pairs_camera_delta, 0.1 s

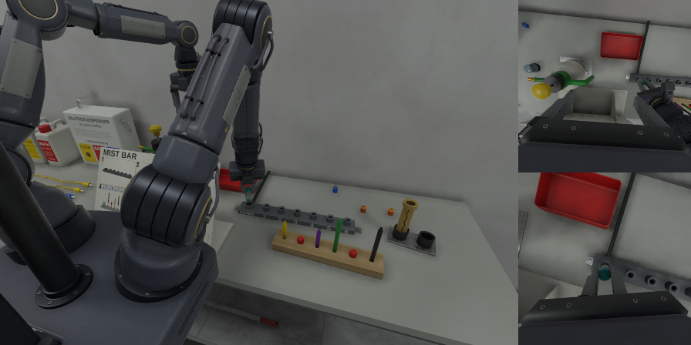R -37 59 896, 0 68 74, 100 -6 5, 21. L -208 -197 839, 3 85 52, 95 13 -27, 110. Base. Camera 613, -3 -85 -52

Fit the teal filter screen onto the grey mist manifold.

R: position x=+0 y=+3 z=+3 grip=-4 | L: position x=+0 y=+0 z=+0 | base forward=+0 left=+0 turn_left=+0.0
